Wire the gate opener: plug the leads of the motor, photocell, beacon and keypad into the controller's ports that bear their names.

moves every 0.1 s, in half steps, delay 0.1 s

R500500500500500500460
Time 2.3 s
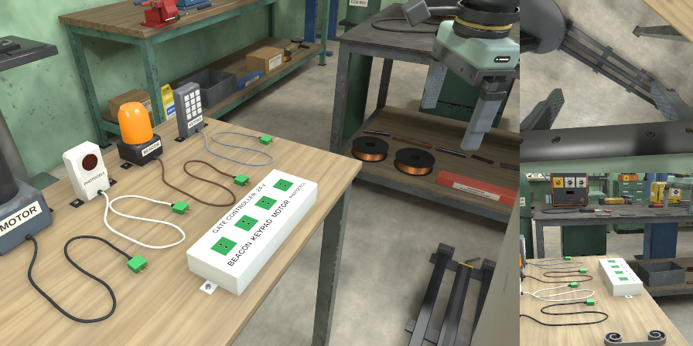C534 R566563374496600503490496599110e540489288

R500500500501472498460
R500500500503428497460
R487504499501420496500
R466510499495442493500
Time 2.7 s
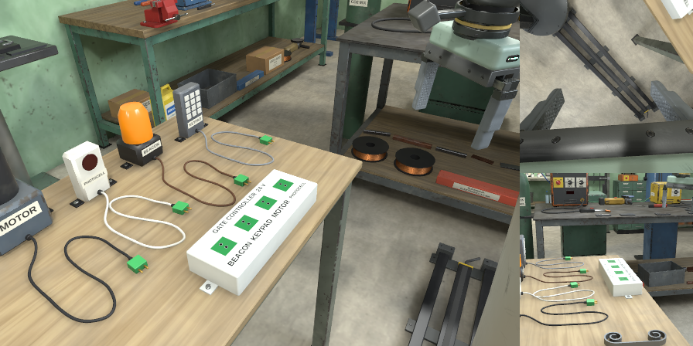C534 R566563374496600503458496590110e540489287

R442516500492460491500
R422522498491466489460
R413526496491466489500
R410526496489464491500
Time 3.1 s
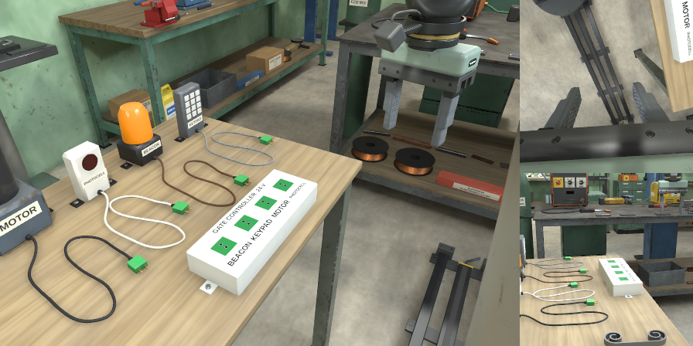C534 R552567373503600497431504572049e537488288

R412528497488466492500
R411528499488466492500
R411528499488466492500
R410528496487466494500
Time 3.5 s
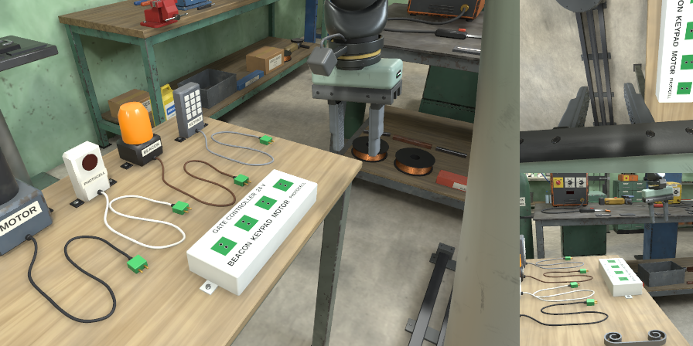C534 R532573373512599490415515551043e532489291

R412528497486466495500
R412528497486466495500e481518539
R412530497486466495500
R412530497486468495500
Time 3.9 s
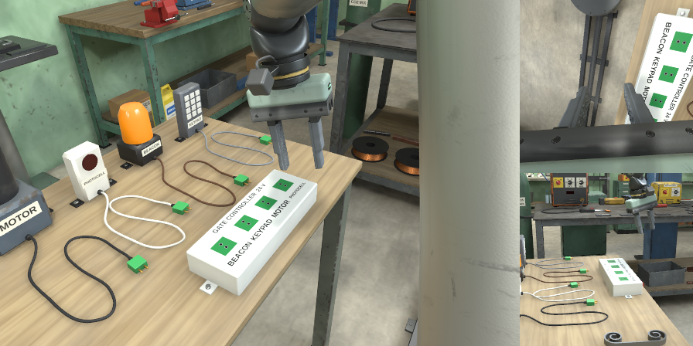C534 R513580372519597484406523525043e528493299

R412530497484468497500
R412532497483468498500
R415532497483466498500
R412534497483466498500
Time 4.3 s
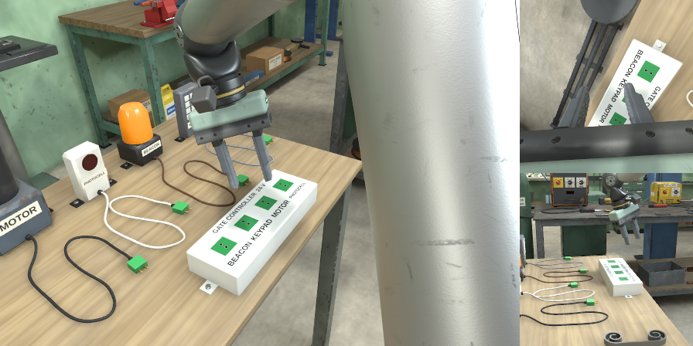C534 R493587372527594478404527498043e520499309

R412534497480468498500
R413536499480470498500
R416538498482470500500e451558550
R416538496480468501500
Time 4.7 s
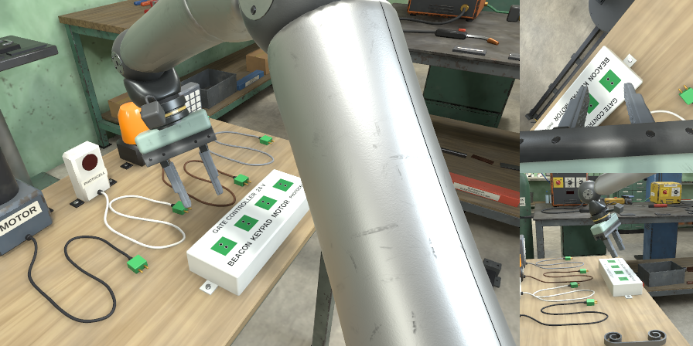C534 R474594371534590471408526470043e509509321

R418542497479470500500
R418544497479470500500
R419548498477470501500
R422550498476472503500
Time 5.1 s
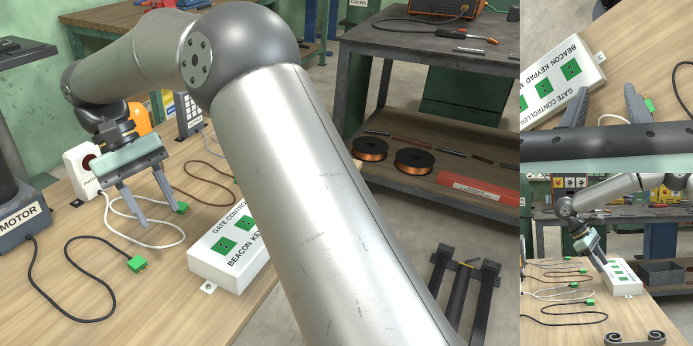C534 R456603371541585466418518446043e496525330

R433554497476472503500
R448554499476472503500
R464548498479476503500
R480540498485482502500
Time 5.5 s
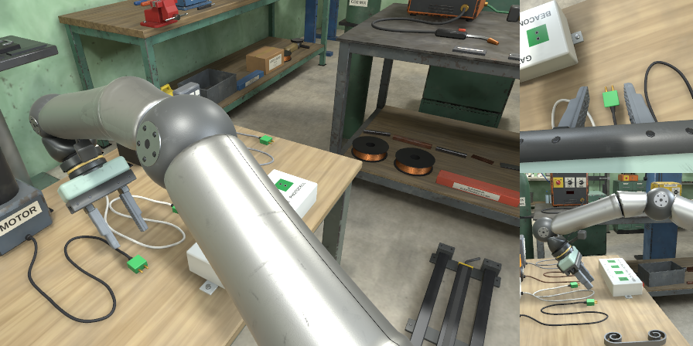C534 R442615370547578460431505428043e481547335

R494522500490490502500
R497510500
R500502500
hold
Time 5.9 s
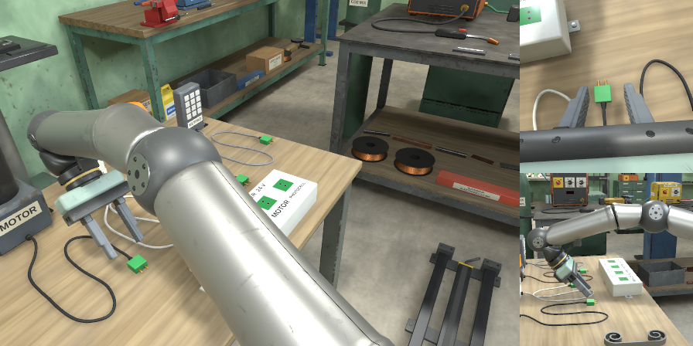C534 R441619370549576458436499423043e477556335

R502500501500500500489
R504504501
R510512504
R512518505
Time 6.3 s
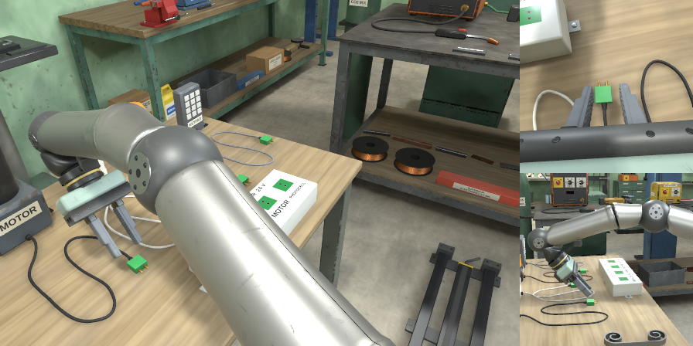C534 R441620370549576458436499423032e477556335

R506518502
R503526500
R500540500
R500538500
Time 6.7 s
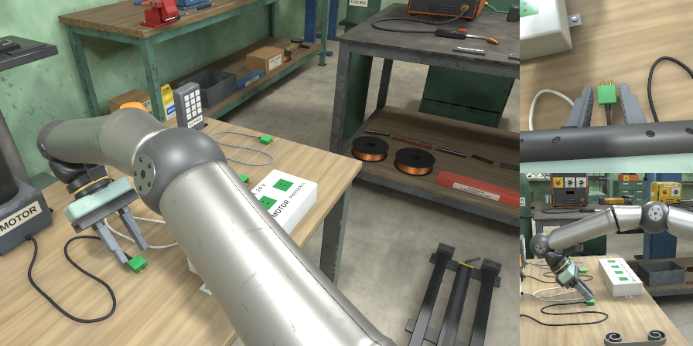C534 R443625371549576458436499423032e478557336

R500518500
R500504500
R500502500502500501468
hold
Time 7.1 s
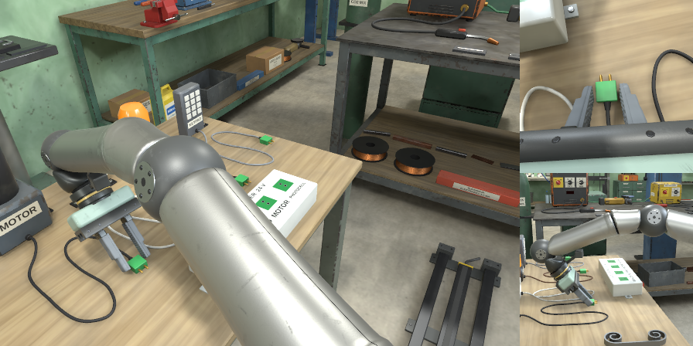C534 R443629371549576459436499423030e478559336

hold
hold
hold
R500492500499498502500
R500480500499494504500
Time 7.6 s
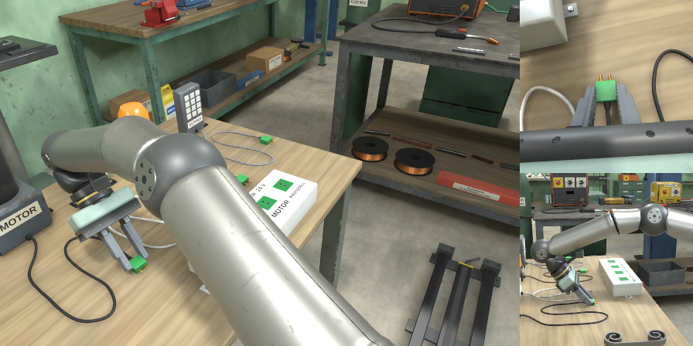C534 R443629371549577459436500423025e478559337

R500466500499490513500
R500456500497484521500e536444505
R500452500495480527500
R500450500495478530500
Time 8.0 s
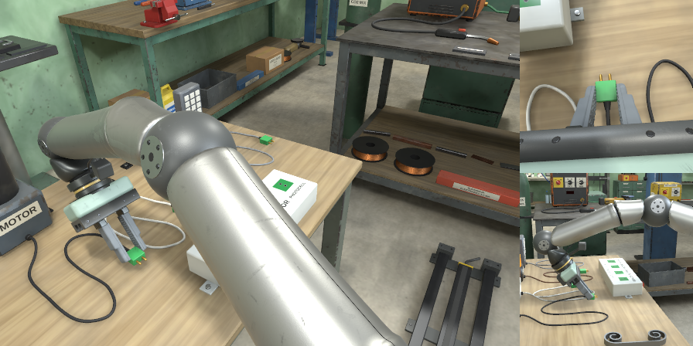C534 R443623371545581462443493418025e482550337

R500450500496478529500
R503450500495480527500
R504450498495480527500
R508450497496478529500
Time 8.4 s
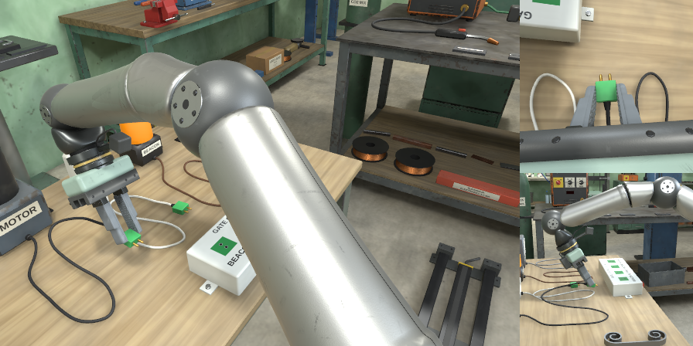C534 R443612371532588465460479411025e492538336

R511452494495478530500
R516454490493480529500
R522460487495480527500
R529466483495478527500
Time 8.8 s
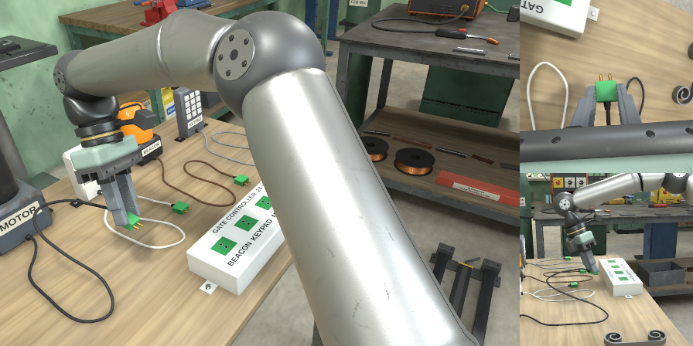C534 R445601369518592466481469407025e504527334

R536474481495478527500
R541482480496480529500e579466489
R537490479496482526500
R531498482496484520500
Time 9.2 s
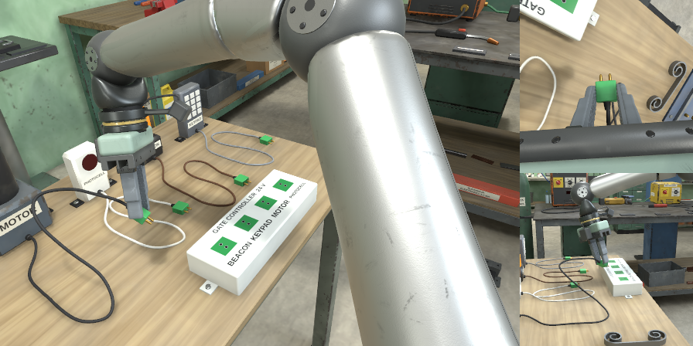C534 R453595365504594465504465406025e519517331

R518500489497490513500
R508500497498496506500
hold
R500500500
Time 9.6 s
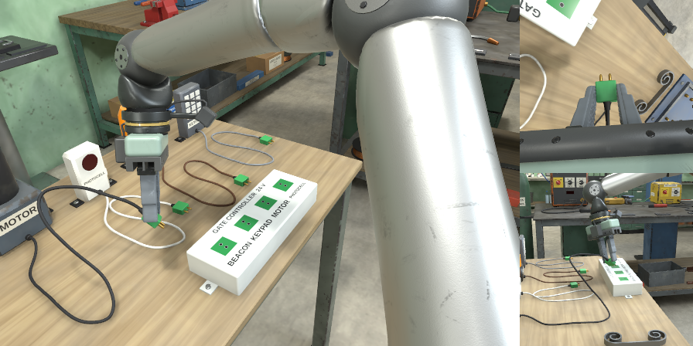C534 R457595363497593463515464408025e527515330

hold
hold
B500496500
B500486500
B500472500
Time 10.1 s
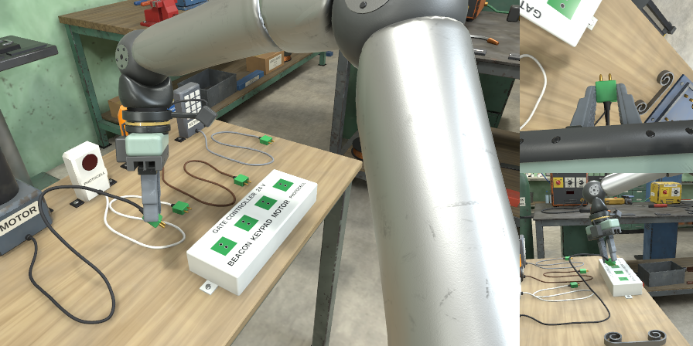C534 R458595363497593463515464408025e527515331

B500459500
B500449499
B500443499
B500440500
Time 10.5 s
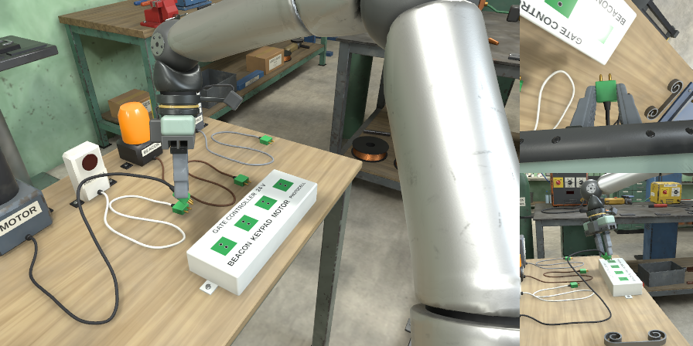C534 R468595380497593463515464408025e536515344

B500440500
B500444500
B500451499
B500461499
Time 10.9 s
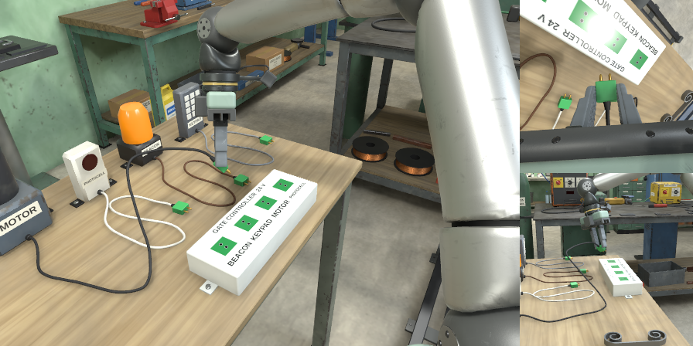C534 R482595402497593463515463408025e550515367

B500473500
B500486500
hold
hold
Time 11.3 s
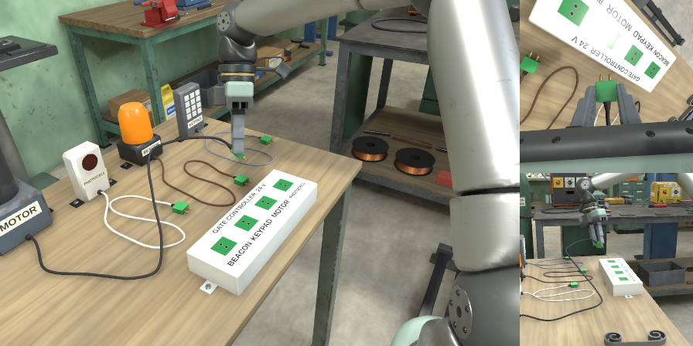C534 R488595410497593463515463408025e557515378

hold
hold
hold
hold
R507500495499494507500
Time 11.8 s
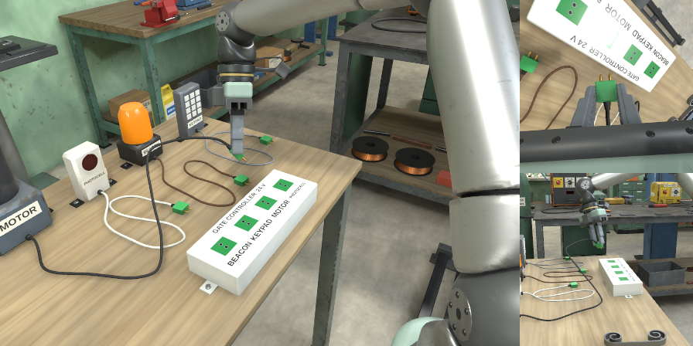C534 R487595410497593463515464408025e557515377

R514500491498488514500
R521498489497484521500
R523500486496482526500
R527502481495480527500
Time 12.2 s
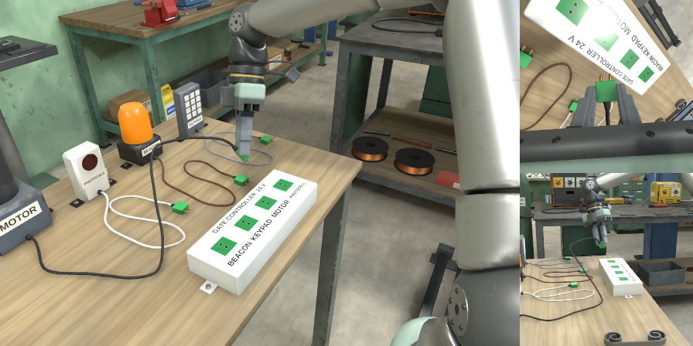C534 R491595408489591461528465411025e563514377

R527506481493478529500
R524510484493478529500
R524512484495480527500
R522516487496480529500
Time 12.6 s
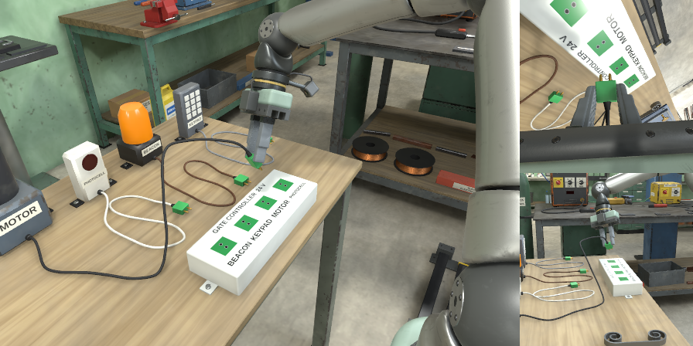C534 R497597404477586454549470418025e575516377

R521520489495478527500
R516526490495478527500
R511528491495480527500
R508530494495480527500
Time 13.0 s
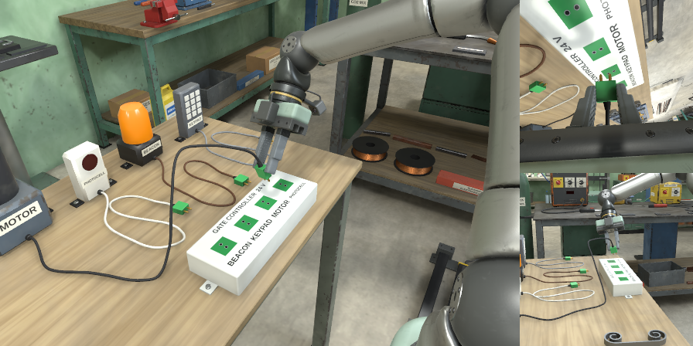C534 R501602401468578447567479429025e586523380

R504530498496480529500
R503528500496480529500
R503526500496480526500
R500520500496484520500
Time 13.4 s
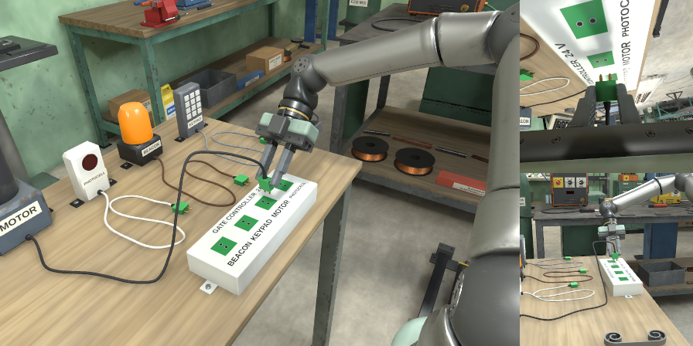C534 R502608401461569439580493441025e593536385

R500512500498488514500
R500506500499494507500
R500502500500498503500
hold
